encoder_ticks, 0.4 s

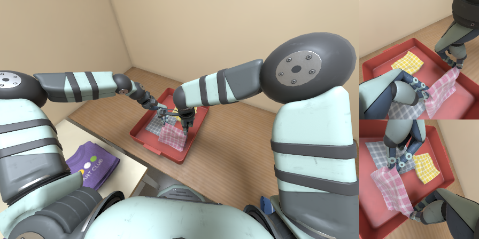R joints 135 -9 48 103 44 -31 24, 404 4 140, -51 -3 -86, 85 -19 -49, 0, tips 11 31 106, 15 43 105, 7 42 105, -8 36 47. L joints 121 39 49 104 34 -28 -33, 449 109 140, -55 -26 -79, -78 48 39, 0, tips 13 -31 105, 22 -40 105, 5 -41 104, -8 -36 47. Torso joints 715. Base. Head 5 55. Camera 127 8 638, 57 5 -82, 9 -100 0
3586,1948,2590,3215,2551,1699,2316,0,11,31,106,15,43,105,7,42,105,-8,36,47,3422,2489,2603,3236,2432,1733,1677,0,13,-31,105,22,-40,105,5,-41,104,-8,-36,47,715,0,0,2048,2105,2674

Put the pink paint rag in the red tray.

3547,1945,2538,3156,2536,1698,2265,0,15,56,96,17,31,101,4,33,100,-8,35,47,3373,2430,2604,3137,2408,1700,1667,0,15,-53,95,16,-30,100,4,-34,100,-8,-36,47,715,0,0,2048,2105,2674
